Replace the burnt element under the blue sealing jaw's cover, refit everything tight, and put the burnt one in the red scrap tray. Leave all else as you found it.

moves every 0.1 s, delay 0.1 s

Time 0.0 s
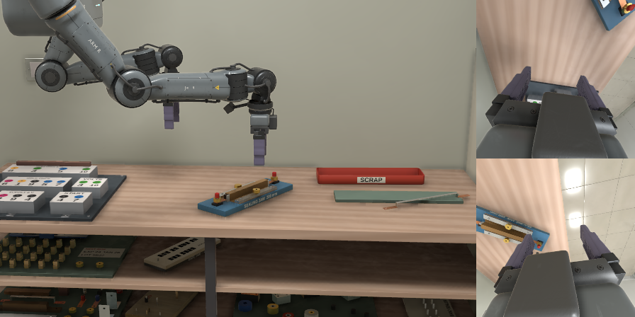C516 R511634721500600500492500400094e429576684 L443626798500600500492500400094e355583787

hold
R497501494500492500500 L500502495500502500500
R493504484500479500500 L500506489500506500500
R488507474500466500500 L500511479500512500500
R486507467500457500500 L500515470500517500500
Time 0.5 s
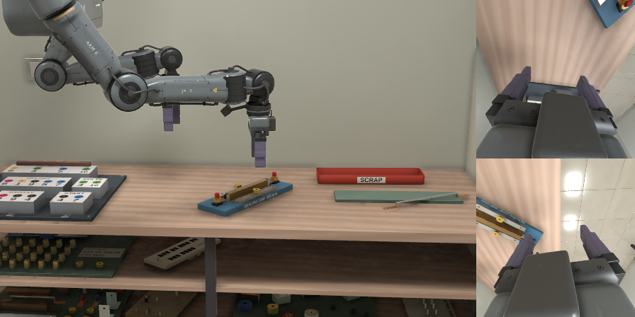C516 R509635716500600500514500401094e427578682 L444628795500600500486500401094e354583788

R485506464500453500500 L501516464500520500500
R484506464500452500500 L501516460500522500500
R484506464500452500500 L501514459499523500500
R484505464500452500500 L501512458499524500500
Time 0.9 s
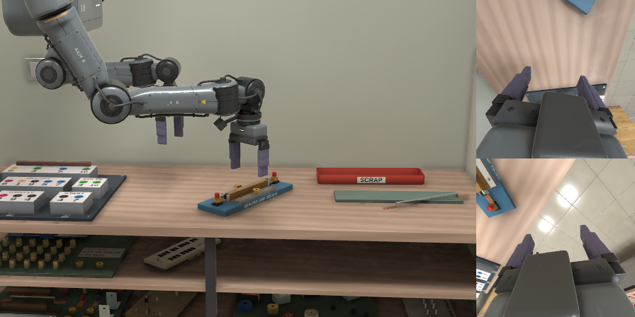C516 R502638701500600500575500434094e419583675 L444635779500600501456500410094e354583794

R485504463499451500500 L501510457499524500500
R485503464499451500500 L501508457500524500500
R485503465500452501500 L501506460500522500500
R485502466500454501500 L501503465499519500500
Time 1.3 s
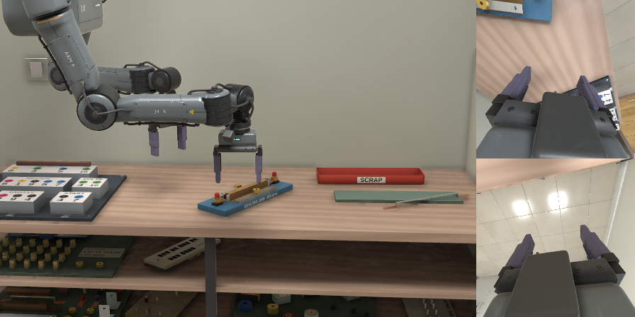C516 R495640685501600500600499502094e413586672 L444639760500600501427500432094e362585800

R487501472500461500500 L501501474499514500500
R491501480499473500500 L500500483499509500500
R495500491499486500500 L500500492500505500500
R498500497500495500500
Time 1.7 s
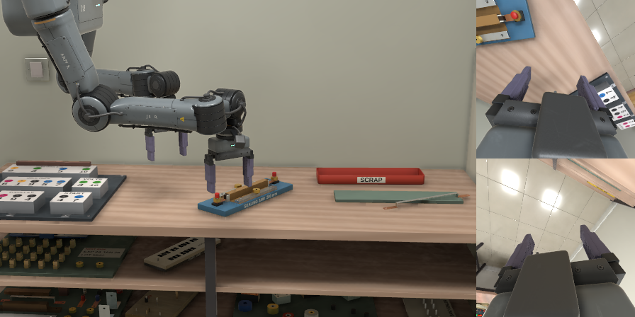C516 R491640674500600500586500550094e410587673 L444640750500600500415500447094e368587800

hold
hold
hold
B500499502
B502497506
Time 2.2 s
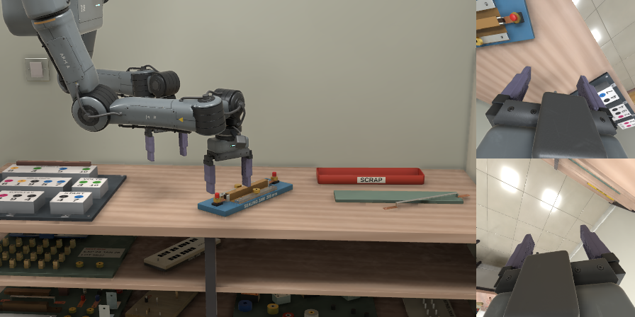C516 R490640674500600500585500552094e410587673 L444640750500600500415500448094e369587800

B503494511
B505490517
B506486523
B508483529
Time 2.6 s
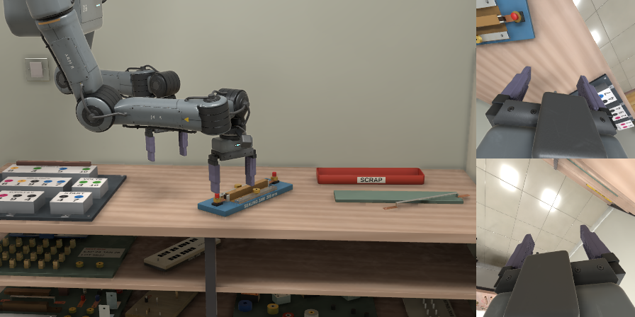C516 R493640675500600500583500556094e413587672 L444640749500600500417500444094e368587797

B510481535
B511478540
B513475545
B514473549
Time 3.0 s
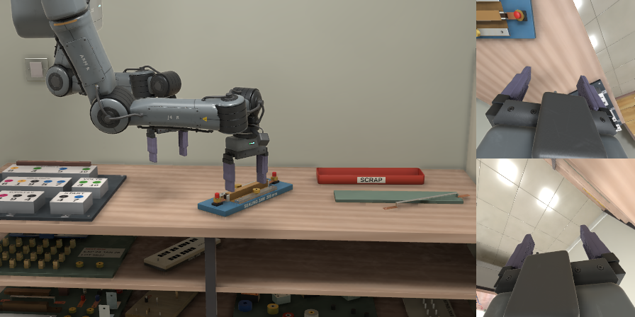C516 R504640680500600500575500566094e425587666 L445640747500600500425500434094e363587784

B516470554
B517467559
B518465563
B520464566
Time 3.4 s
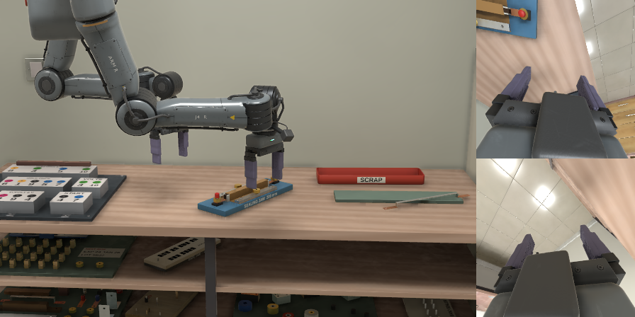C516 R515640687500600500564500577094e437587662 L447640744500600500436500423094e360587771

B521462570
B522460573
B523458576
B524457578
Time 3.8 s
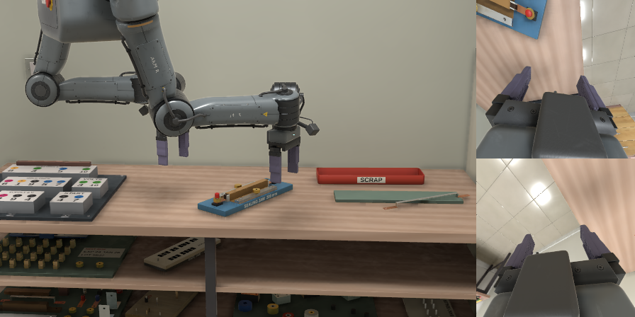C516 R528640700500600500546500589094e457587659 L450640741500600500454500411094e359587749

B524456581
B525455582
B525455583
B526454584
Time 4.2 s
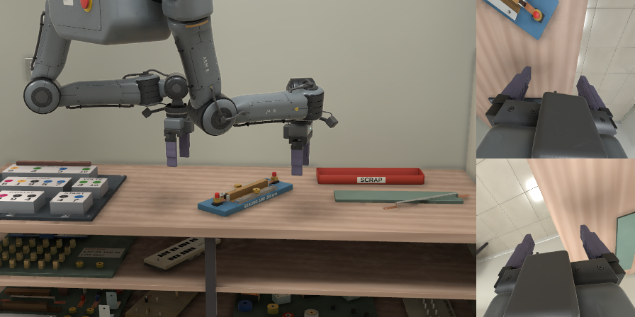C516 R540640718500600500523500597094e481587660 L454640739500600500477500403094e364587724

B526454585
B526454585
B526454585
B525454584
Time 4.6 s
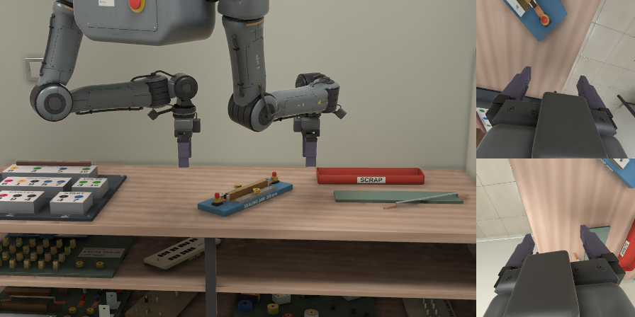C516 R547640740500600500497500600094e505587669 L459640737500600500503500400094e376587700

B525455582
B525456581
R500499501500500500500 B524457579
B523458577
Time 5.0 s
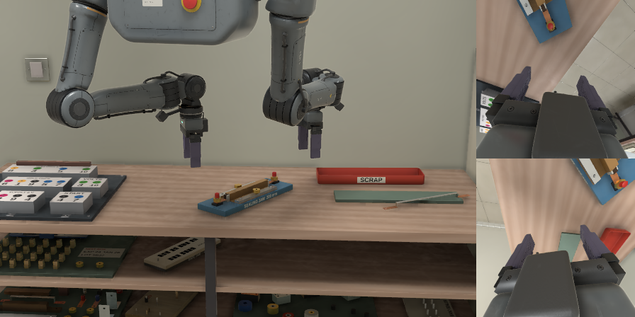C516 R549640762500600500472500596094e526587682 L464640737500600500528500404094e393587680

B522459574
B521461571
B520463568
B519465564
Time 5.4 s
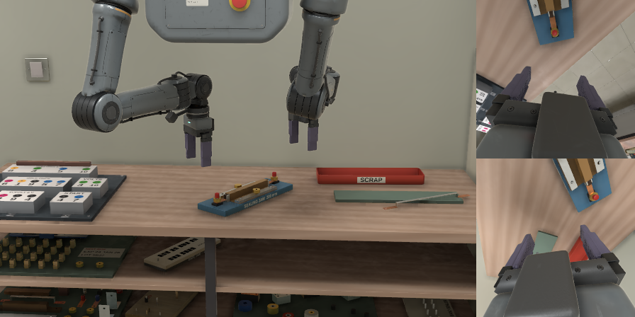C516 R545640781500600500451500587094e541587699 L468640738500600500549500413094e412587666

B518467560
B516469555
B514471551
B513474546
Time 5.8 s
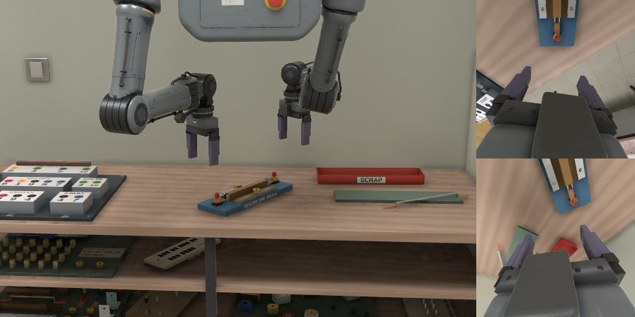C516 R539640796500600500436500577094e550587715 L471640739500600500564500423094e429587659

B512477542
B510480537
B509483531
B507486525
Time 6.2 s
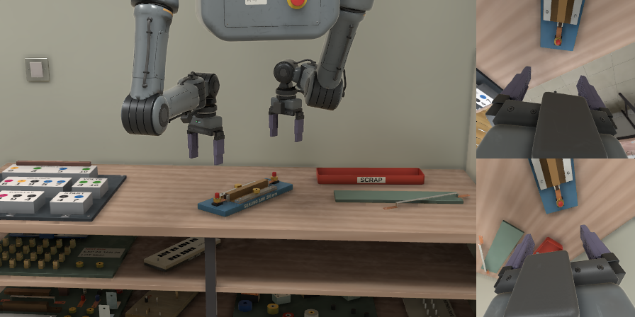C516 R534640805500600500427500569094e555587727 L473640740500600500573500431094e442587655

B505489519
B504492514
B502495508
hold
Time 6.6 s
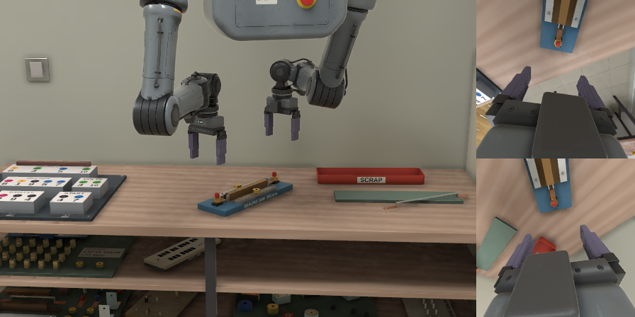C516 R531640809500600500424500565094e556587733 L474640741500600500576500435094e449587654

hold
hold
hold
hold
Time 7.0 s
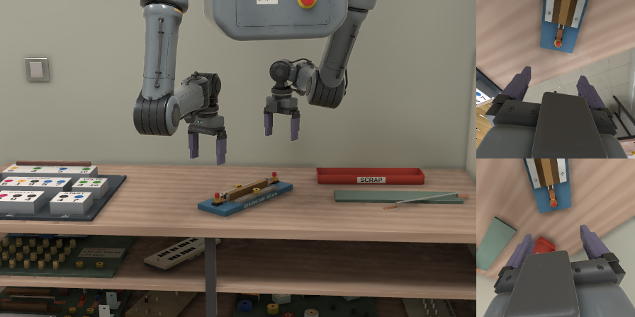C516 R531640809500600500424500565094e557587733 L474640741500600500576500436094e449587654

hold
R500503500e500503500 L500503500e500503500
R500510500e500510500 L500510500e500510500
R500519500e501518500 L500518500e500517500
R500524500e503522501 L500524500e500521500
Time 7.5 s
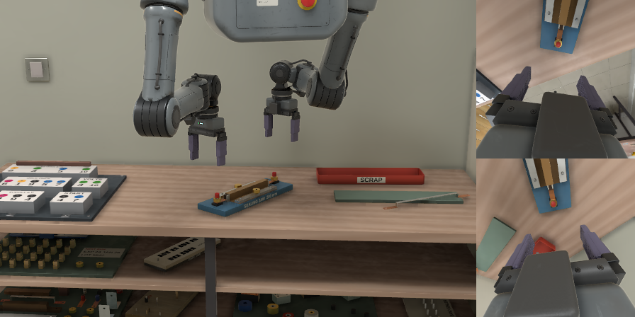C516 R531642809500600500424500565094e557589733 L474642741500600500576500436094e449589654

R500525500e504522501 L500526500e499521500
R500522500e502521501 L500523500e499520500
R500518500e498520499 L500518500e500520500
R500512500e493517498 L500511500e501518500
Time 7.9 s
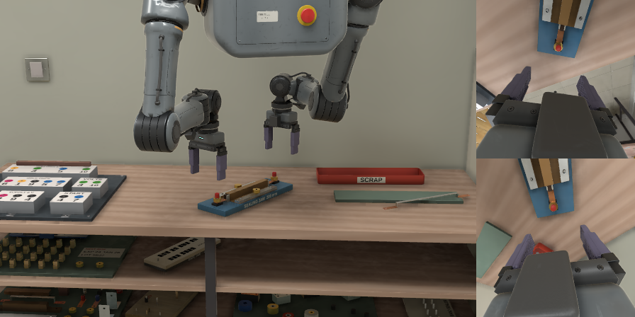C516 R531653809500600500424500565094e559598733 L474653741500600500576500436094e449599654

hold
hold
hold
hold
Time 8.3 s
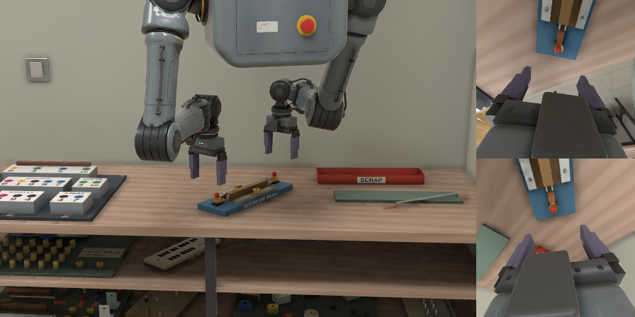C516 R531655809500600500424500565094e556603733 L474655741500600500576500436094e449603654

R500500500 L500500500
R497500495500507500460 L501500502500505500460
R492500485500522500460e504506480 L504500505500517500460
R487501475500535500460 L506501507500525500460
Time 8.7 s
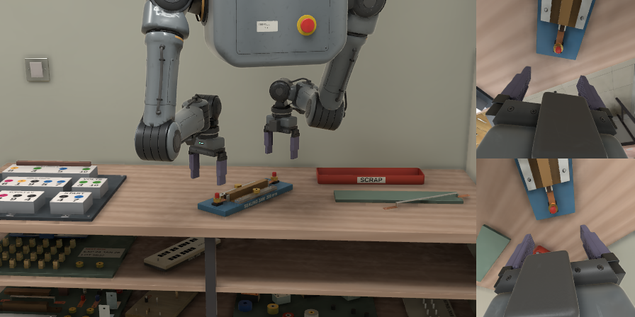C516 R531655808500600500427500568094e557603732 L474656741500600500575500433094e450603654

R485502470500542500500 L507502507500528500500
R483502469500546500460 L507503509500529500460
R483502468500547500461 L507504509500529500460
R483503468500547501500 L507506509500528500500
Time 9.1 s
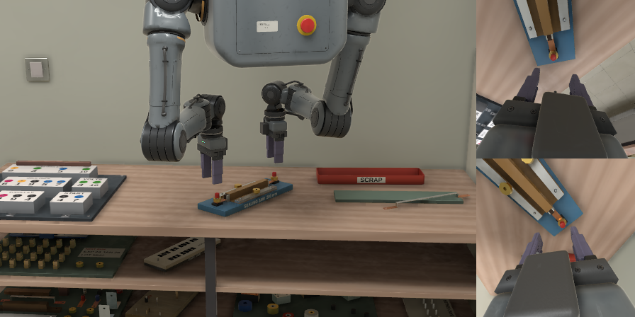C516 R523656794500600500487500599054e562606716 L477657745500600500536500407054e454605659

R483505468500546501500 L507508508500528499500
R483506469500546500500 L506510507500523499500
R483507469500547500500 L504511504500514500500
R484510470500545501500 L501510502500507500500
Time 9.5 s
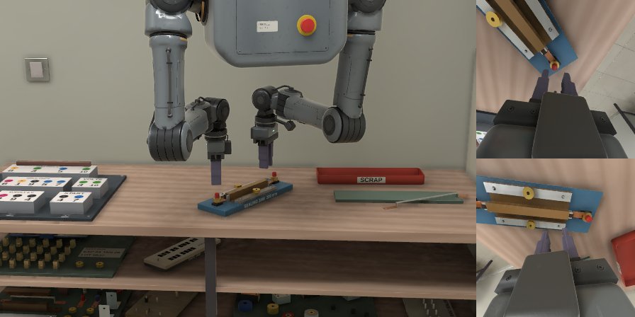C516 R517658782500600500548499588026e568607710 L480660748500600500502500400028e456606662

R485514472500541501500 L500508501
R489516479499531500500 L500505500
R495514490499516500500
R498509498
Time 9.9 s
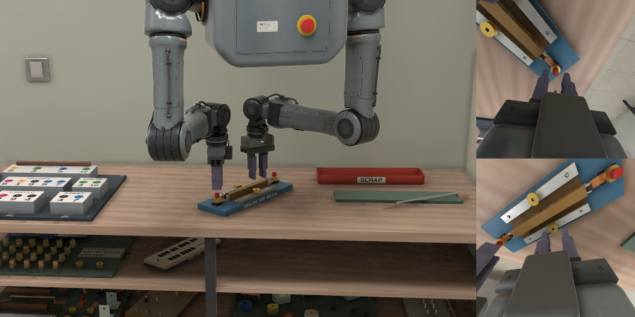C516 R510663770501600500589500546026e575608708 L480663749500600500496500400028e455606663

hold
R500501500
R500500500
hold
hold
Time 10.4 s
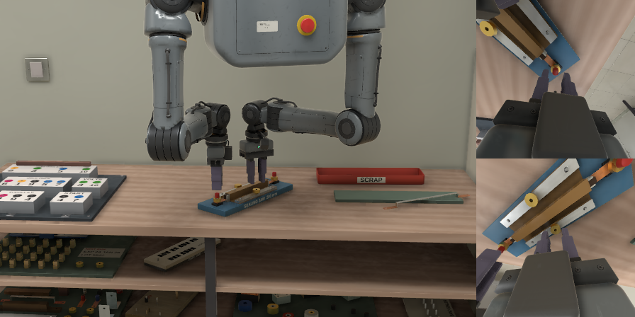C516 R510666769500600500591500542026e576608708 L480663749500600500496500400028e455606663

R500512499 L500506500
R499523498 L500512500
R499522499 L500514500
R499515500 L500513500
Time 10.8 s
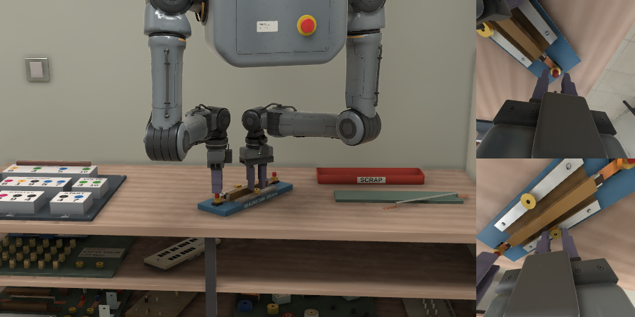C516 R510672769500600500591500543026e576608709 L480667749500600500496500400028e454606664

R500512500 L500509500
R500509500 L500506500
R500510500
hold
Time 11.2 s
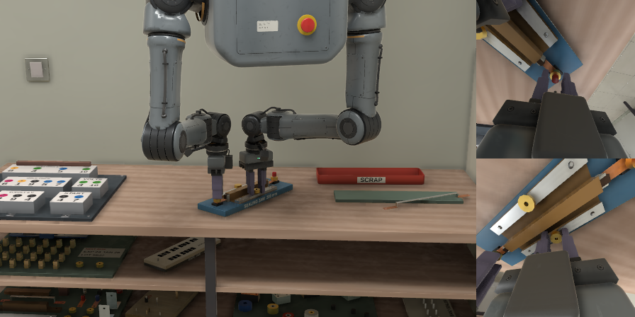C516 R510674769500600500590500543026e577608710 L481670749500600500496500400028e452606665

hold
L499500500501500501472
hold
L499499500500500500500
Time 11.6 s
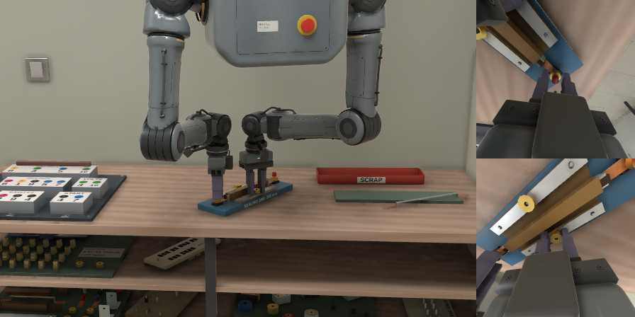C516 R510674769500600500590500543026e576608710 L480671749500600500496500400028e451606665

hold
hold
hold
hold
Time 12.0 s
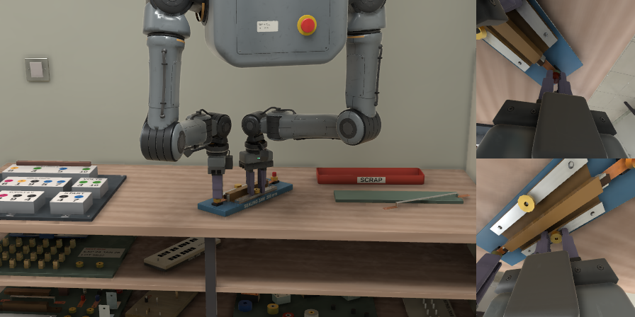C516 R510674769500600500590500543026e576608710 L481670749500600500496500400012e451606665

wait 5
L498499500
hold
hold
L498495500
L498491500
L498487500
L498483500
L499487500
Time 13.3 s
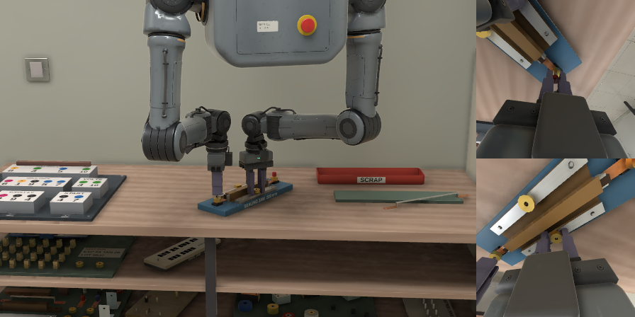C516 R510674769500600500590500543026e576608710 L480667749500600500496500400012e452606664

L499489500
L499493500
hold
hold
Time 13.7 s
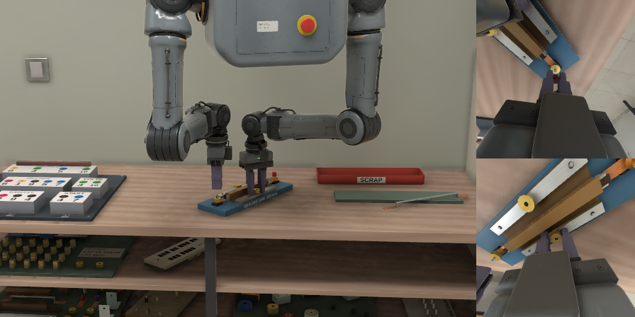C516 R510674769500600500590500543026e576608710 L480663749500600500496500400012e454606663

hold
R500507500 L490497498500507500500
R500504500 L479495495500514500500
R500501500 L469501491500520500500
R500498500501503500500 L464511490500524500500
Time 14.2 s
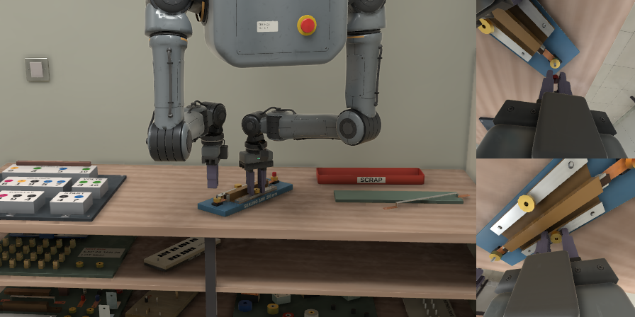C516 R510674769500600500590500543026e577608710 L476662748500600500486500401012e456605661

R500498500501515500500 L468523491500522500500
R500498500500527500500 L477532493500517501500
R500500499500532501500 L486533496500509501500
R499500500500531501500 L494529499500503500500
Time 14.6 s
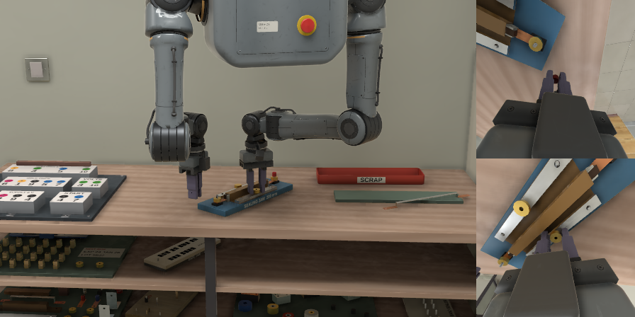C516 R510674769500600500598499522026e577608710 L463671744500600500456500410012e454604658

R501500500500520500500 L500522500
L501515500500500500512
L500507500
hold
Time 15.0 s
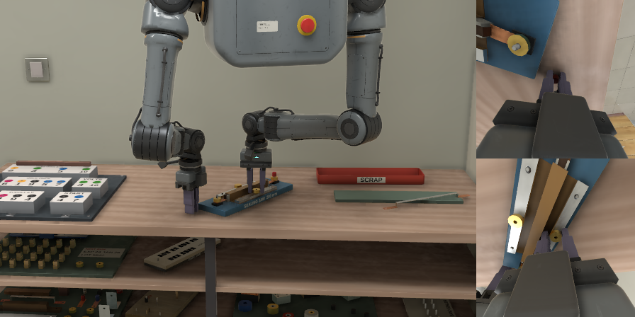C516 R510674769500600500600500492026e577608709 L461681744500600500453500412012e446604660

hold
hold
R500501500
hold
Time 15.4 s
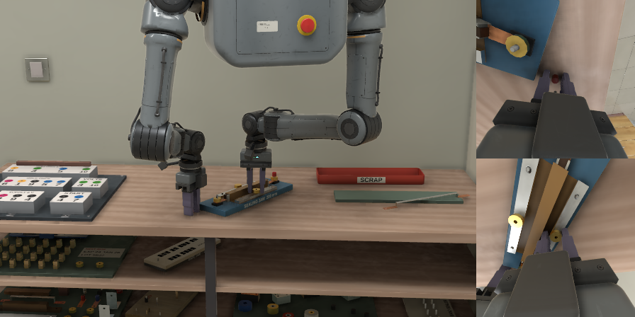C516 R510674769500600500600500492026e577608709 L461681744500600500453500412024e445604660

hold
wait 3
L501501500
hold
hold
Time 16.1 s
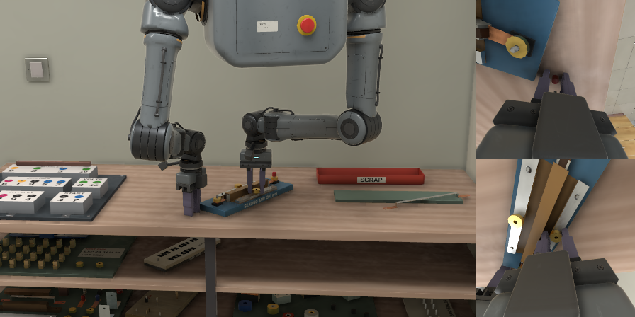C516 R510674769500600500600500492026e577608709 L462682744500600500453500412024e445604660

hold
L500489500
L501477500500502500507
L505470501500509500500
L510467503500518500500
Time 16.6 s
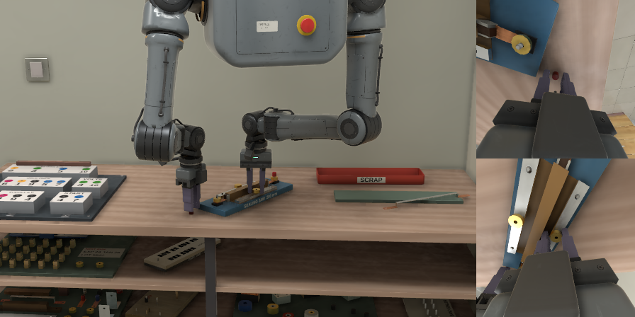C516 R510674769500600500600500492026e577608709 L462677744500600500452500412024e449604659

L516472505500530500500
L522481507500541500500
L524488508500546500500
L525494507500546500500
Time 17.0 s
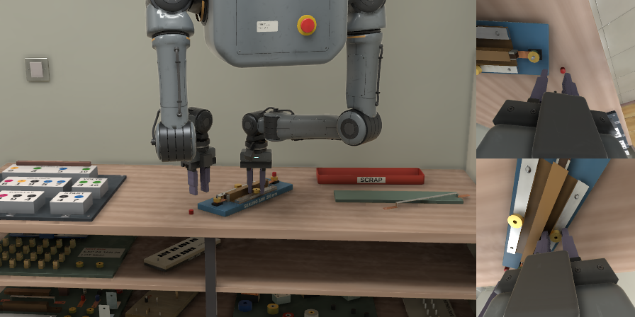C516 R510674769500600500600500492026e577608709 L468665745500600501420500440031e460605661

L524499507500544500500
L521503507499541500500
L515506505499527500500
L507508502500511500500
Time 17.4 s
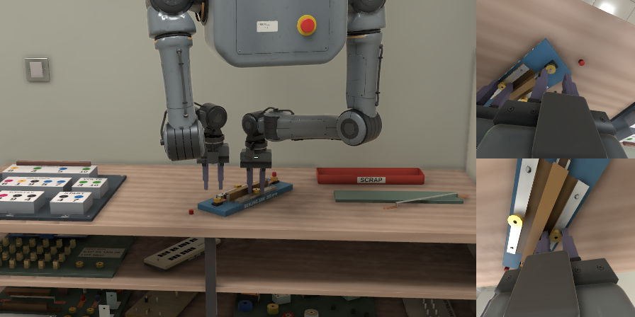C516 R510674769500600500600500492026e577608709 L479664749500600500400500504031e464606668

L501506499500503500500
hold
hold
hold
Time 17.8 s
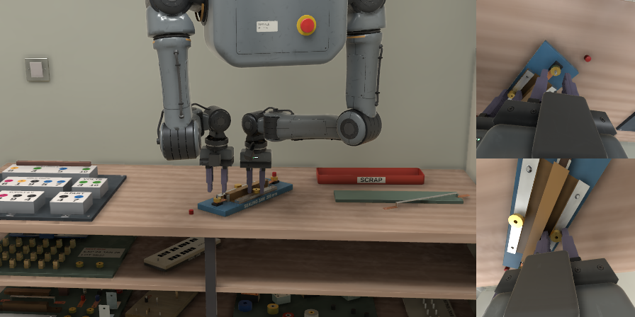C516 R510674769500600500600500492026e577608709 L480666749500600500401500514031e461607670

hold
R501500500 L500510500
R502500501 L501520500
L499519500
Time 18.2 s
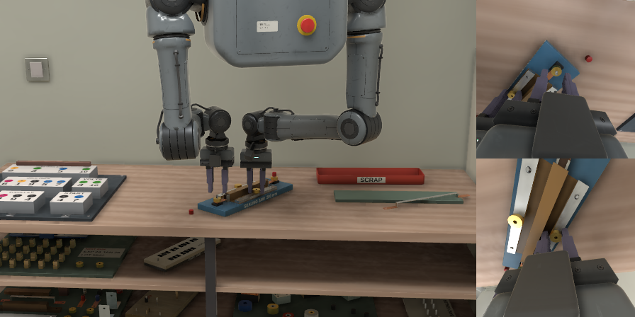C516 R510674769500600500600500492026e577608709 L481668749500600500401500514031e459607671

L499513500
R500500500 L501507499
hold
hold
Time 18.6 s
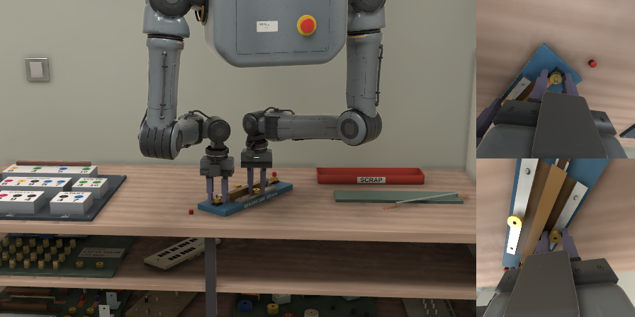C516 R510674769500600500600500492026e577608709 L481674749500600500401500514031e448607674

R500500500500500500474 L499499500500500499468
hold
L500500500
hold
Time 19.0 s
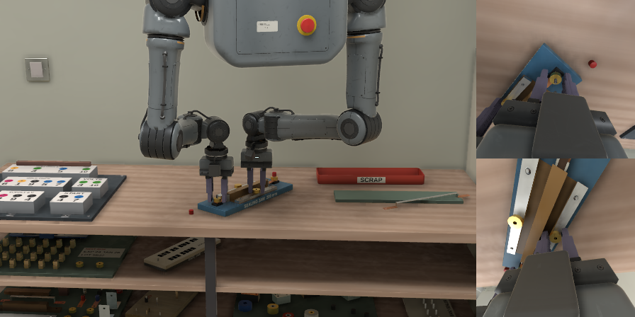C516 R510674769500600500600500492026e577608709 L480674749501600500401501514031e449607674

hold
hold
hold
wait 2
R501500500500477500500 L501500500500477500500
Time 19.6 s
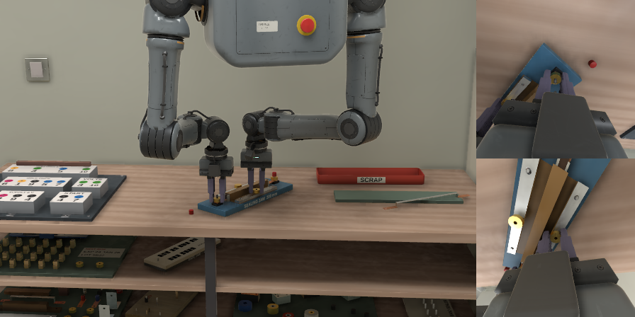C516 R510674769500600500600500492022e577608709 L480674749501600500401501514021e449607674

R501500500500454499500 L501500500500454500500
R501500500500446499500 L501500500500445500500
R501500500500445499500 L501500500500444500500
R501500500500445499500 L501500500500444500500
